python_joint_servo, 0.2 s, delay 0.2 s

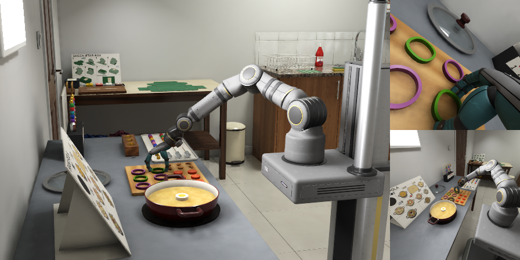R joints 69 65 39 80 -51 15 6, 511 -347 828, 0 0 -100, 94 -34 0, 51, tips 13 6 105, 18 69 106, 3 69 105. Torso joints 582. Base. Camera 749 1400 1424, -21 -95 -24, -98 22 0
arm.servo_j([1.204, 1.132, 0.673, 1.393, -0.885, 0.258, 0.111])
arm.gripper.move(0.051)
arm.move_thumb(0.013, 0.006, 0.105)
arm.move_index(0.018, 0.069, 0.106)
arm.move_middle(0.003, 0.069, 0.105)
torso.move(0.582)
base.move(0.000, 0.000, 0.000)

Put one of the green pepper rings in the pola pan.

arm.servo_j([1.245, 1.112, 0.732, 1.409, -0.873, 0.301, 0.060])
arm.gripper.move(0.034)
arm.move_thumb(0.014, 0.018, 0.104)
arm.move_index(0.018, 0.064, 0.105)
arm.move_middle(0.003, 0.066, 0.105)
